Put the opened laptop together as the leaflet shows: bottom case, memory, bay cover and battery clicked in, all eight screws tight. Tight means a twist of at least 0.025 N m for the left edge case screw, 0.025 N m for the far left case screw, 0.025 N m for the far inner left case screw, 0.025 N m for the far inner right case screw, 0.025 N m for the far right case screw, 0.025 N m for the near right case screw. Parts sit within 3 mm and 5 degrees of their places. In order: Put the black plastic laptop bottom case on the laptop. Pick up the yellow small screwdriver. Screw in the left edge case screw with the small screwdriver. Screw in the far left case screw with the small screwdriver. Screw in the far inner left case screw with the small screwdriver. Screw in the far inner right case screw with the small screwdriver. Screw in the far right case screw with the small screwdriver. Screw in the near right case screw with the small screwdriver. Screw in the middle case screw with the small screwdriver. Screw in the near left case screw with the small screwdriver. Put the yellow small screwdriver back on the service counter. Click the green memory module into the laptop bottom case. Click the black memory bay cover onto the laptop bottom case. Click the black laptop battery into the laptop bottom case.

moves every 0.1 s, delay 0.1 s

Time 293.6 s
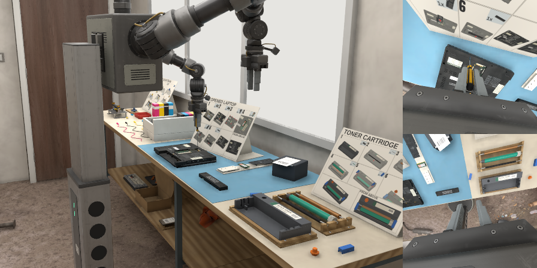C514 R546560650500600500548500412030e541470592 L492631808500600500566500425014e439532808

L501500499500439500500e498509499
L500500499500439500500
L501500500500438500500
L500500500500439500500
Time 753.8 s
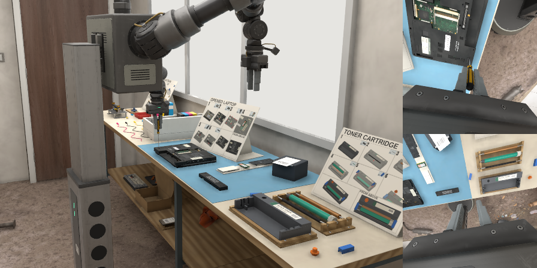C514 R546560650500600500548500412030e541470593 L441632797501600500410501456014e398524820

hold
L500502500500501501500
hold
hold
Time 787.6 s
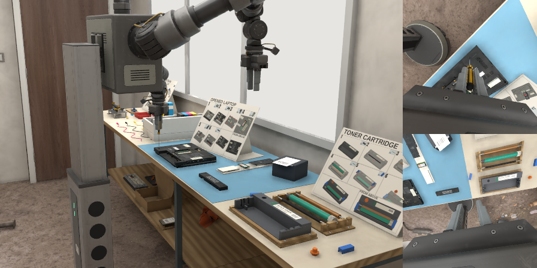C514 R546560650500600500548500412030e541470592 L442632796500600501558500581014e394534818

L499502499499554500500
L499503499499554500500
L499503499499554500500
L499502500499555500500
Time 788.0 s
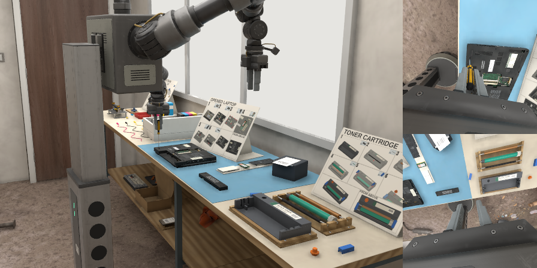C514 R546560650500600500548500412030e541470592 L442632796500600501598500521014e393534818

L498502500499554500500
L498502500499555500500
L498503499500554500500
L498503499500554500500
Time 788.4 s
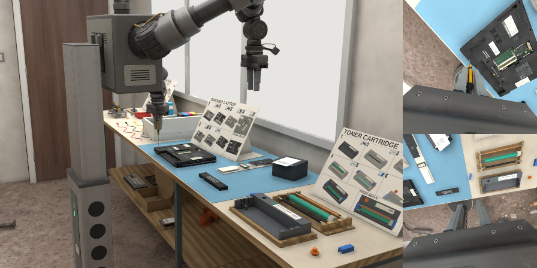C514 R546560650500600500548500412030e541470592 L441632796500600500586500448014e393533818

L499503500499554501500
L500500500500494500500
hold
hold
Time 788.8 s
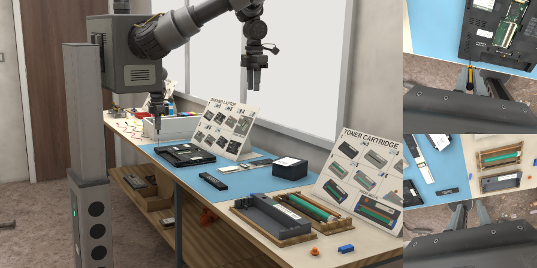C514 R546560650500600500548500412030e541470592 L441632796500600501552501415014e393533818

hold
L500500500
hold
L500501500
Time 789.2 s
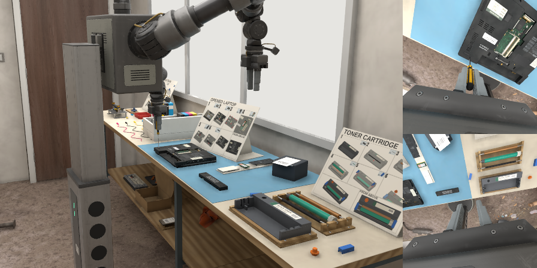C514 R546560650500600500548500412030e541470592 L441632796500600501565501424014e392534818

L500502500
L500503500500503500500
L500503500500507500500
L500503501500512500500
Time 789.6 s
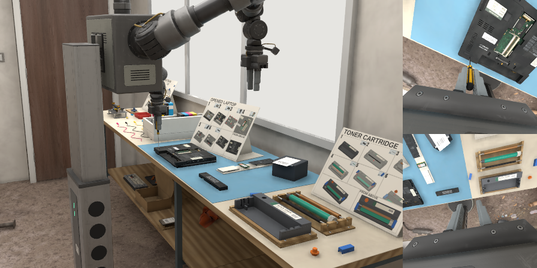C514 R546560650500600500548500412030e541470592 L441632796500600501563501422014e392534818

L499503501500516500500
L500500501500500500500
hold
hold
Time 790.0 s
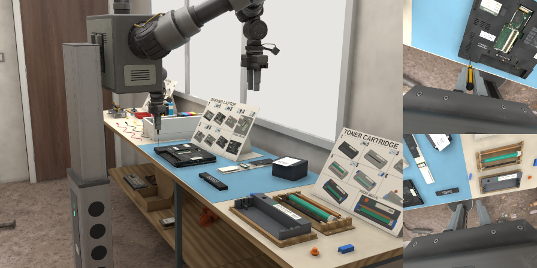C514 R546560650500600500548500412030e541470592 L441632796500600501557501418014e392534818

hold
hold
R500500502500501501504 L500498500
R500501513498508504500 L500488500
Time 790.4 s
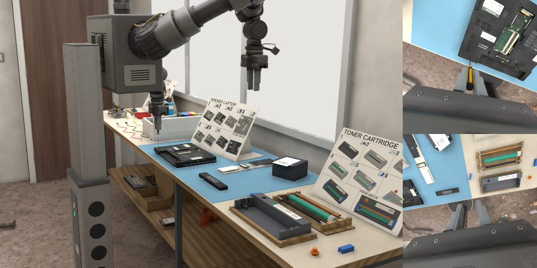C514 R546560650500600500547500412030e541470592 L441632796500600501558501419014e392534818

R500502527497516507500 L504475498
R500503541496524511500 L518469495497500499500
R500504550496530514500 L533470489495501497500
R500504555498532516500 L545475483494502496500
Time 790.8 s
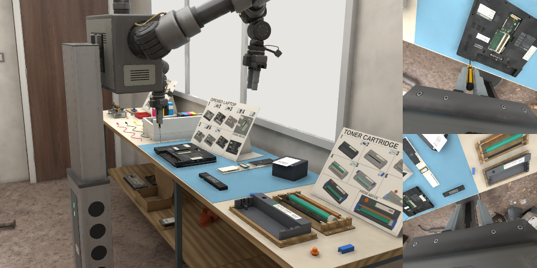C514 R546561662488599497524500403034e543471603 L445623795502600499558498419014e393530819

R498504553500532517500 L551480481493502496500
R492504548502532516500 L553482479493501496500
R485503543503532516500 L551482479493501495500e535496497
R477502537506533515500 L550481478493501494500
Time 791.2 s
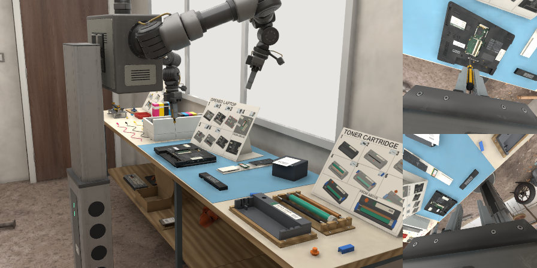C514 R544563684466594507479500402034e547480619 L466615787507599490556487418014e406529819

R472502532508533515500e512536474 L551481479493501495500
R468502527509532514500e510537467 L550481478493502495500
R465502524511532513500 L552480477492502495500
R466501521512531511500 L548480473492501495500
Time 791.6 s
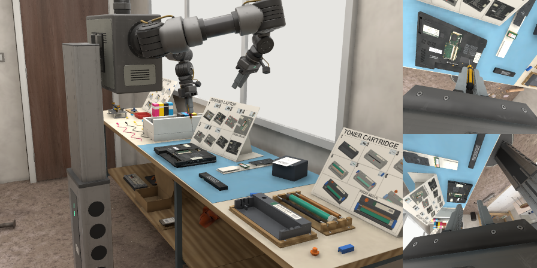C514 R532564697457584534438500422034e552493612 L486607779514597480553475419014e420528816

R468500518512528509500 L544478469492501495500
R475499514510522507500 L537477464491502494500
R482498509507515505500 L531476459490502493500
R490499505504508502500 L525475454489502493500
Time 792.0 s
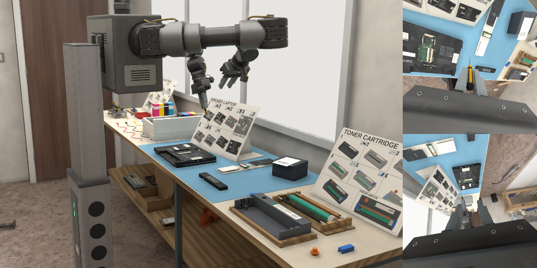C514 R521564704464573559414500449034e553507601 L503598766520592468549462421014e433527812

R496499502 L519475450489502493500
L513474449489502494500e512501494
L507474446489502494500e511502494
L503475446490502494500
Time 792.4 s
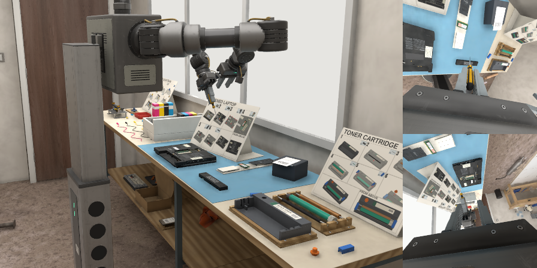C514 R519564705466571562412500453034e553510600 L511588746527585454543447427014e439528809

L502475445490502494500
L502477451490502495500
R499501501 L502479457491502496500
R497507506 L501485467493501496500
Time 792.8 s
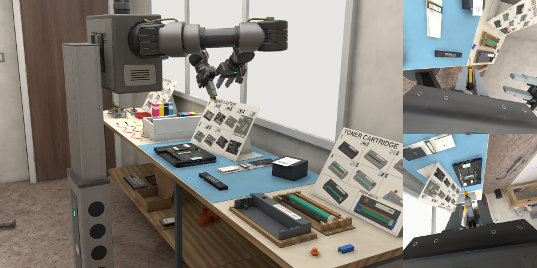C514 R519564704466571562412500452034e553510600 L512578724532575442536434434014e444530806

R494513512 L501489477
R491517516 L500496489497500499500
R490519518 L500498498
R490520518e501511521
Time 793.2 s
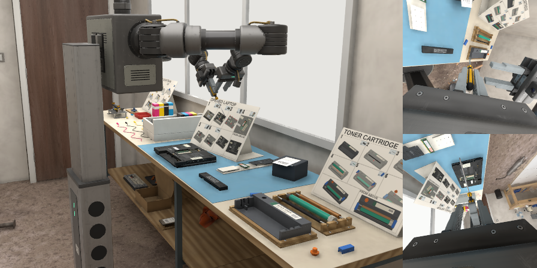C514 R517569709466571562412500452034e554513605 L512575716534571438534430438014e447532804

R491519517
R493515513
R495511508500500500466 L500500499
R497506504
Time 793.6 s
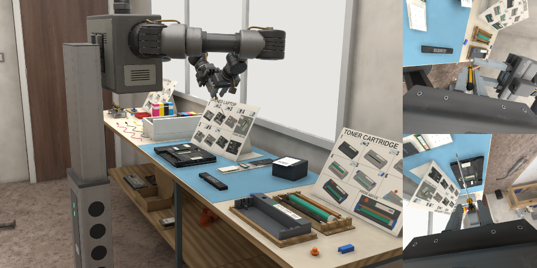C514 R513576715466571562412500452034e554517613 L512574717534571438534429438014e447533804

hold
hold
hold
hold
hold
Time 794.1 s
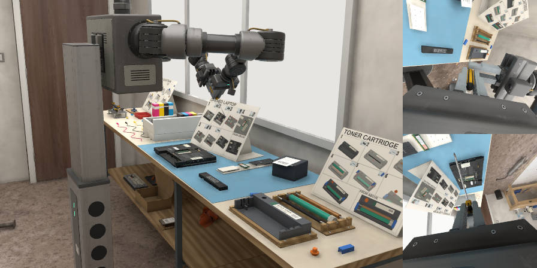C514 R513577716466571562412500452014e554518614 L512575717534571438534429438014e447533804

hold
L499499499500500500518
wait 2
L500500500
hold
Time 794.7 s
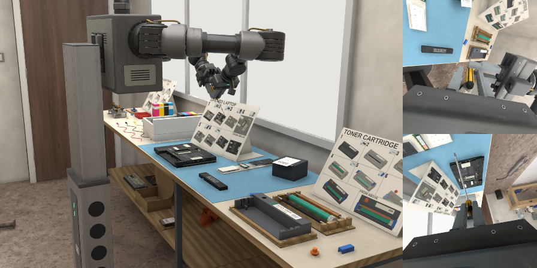C514 R513577716466571562412500452014e554518614 L512574717534571438534429438032e447532804

hold
L497495504
L493486512
L489477520
L486471526
L486472525
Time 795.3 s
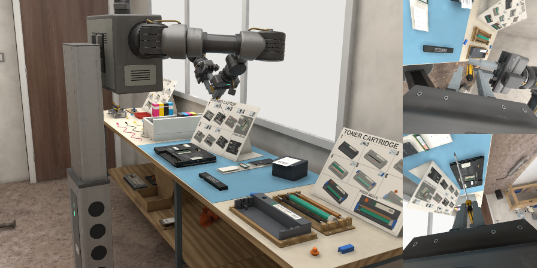C514 R513577716466571562412500452013e554518614 L510570721534571438534429438032e443529807

L489479518
L494488510
L498494504
hold
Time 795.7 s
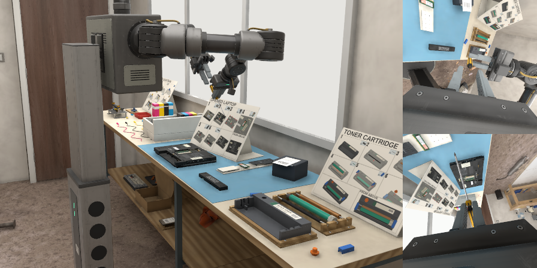C514 R513577716466571562412500452013e554518614 L505561729534571438534429438032e436523811

hold
hold
R502490498499500499500
R506484495498501499500
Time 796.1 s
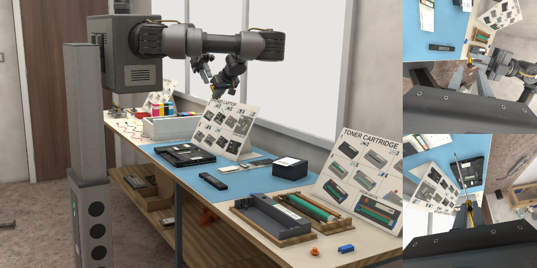C514 R513577716466571562412500452013e554518614 L505560729534571438534429438032e436523811

R514503488494502497500
R522531481490503495500
R527547477488504494500e500506500
R528550476487504494500
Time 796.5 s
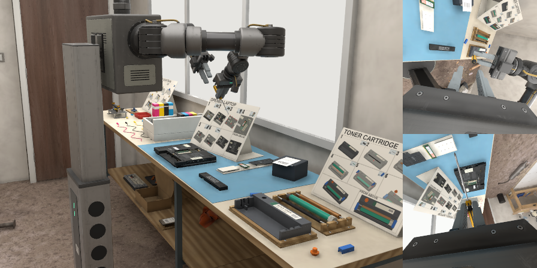C514 R518579712471577557411500454013e554516613 L505560729534571438534429438032e436523811

R528549477487504494500
R527549476487504494500
R527549476487504494500
R527548476487504494500
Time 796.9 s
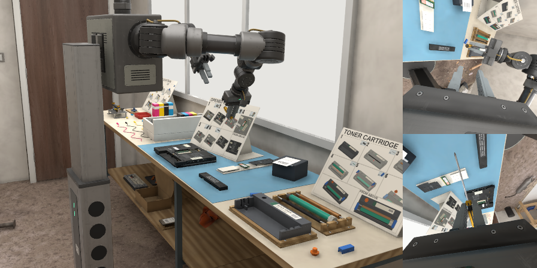C514 R530600702480588544409499459013e554520614 L505560729534571438534429438032e436523811

R527548476487504494500e498513512
R527548476487504494500e498512514
R527548476487503494500 Le501498500
R527547476487503495500
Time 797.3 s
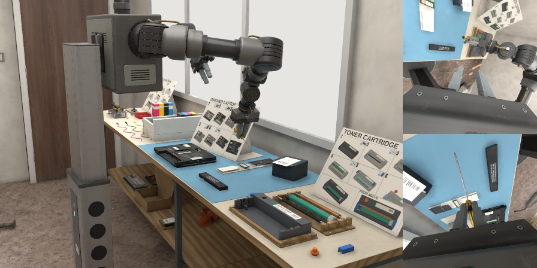C514 R541620692489595528407500464013e553526618 L505560729534571438534429438032e436523811

R527547476487504495500
R526548476487504495500
R524548478488504495500
R520546481489503496500
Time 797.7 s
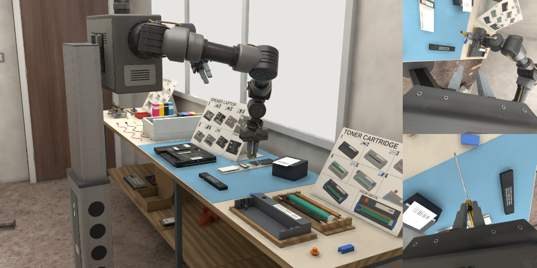C514 R552639683496599510405499469013e551534626 L505560729534571438534429438032e436522811

R512545488493502497500
R506543495
R502533499e488522511
R500524500e491515509
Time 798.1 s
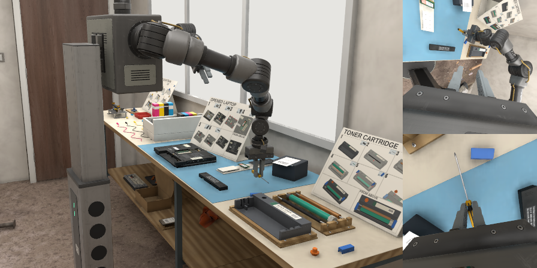C514 R558658677500600499404500472013e545547634 L505560729534571438534429438032e436522811

R499515500
R499510500
R500507500
R499506500
